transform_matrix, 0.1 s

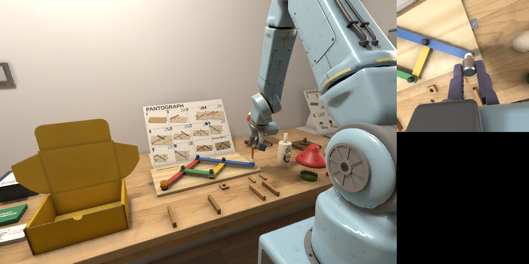R -49 -468 134, -9 -49 -87, -98 19 0, 18. Base. Camera 377 144 403, -30 -91 -29, -94 33 -5
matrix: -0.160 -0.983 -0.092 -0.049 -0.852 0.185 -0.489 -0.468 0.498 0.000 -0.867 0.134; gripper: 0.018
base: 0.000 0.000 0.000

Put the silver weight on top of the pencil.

matrix: -0.160 -0.983 -0.092 -0.049 -0.852 0.185 -0.490 -0.468 0.498 0.000 -0.867 0.132; gripper: 0.000
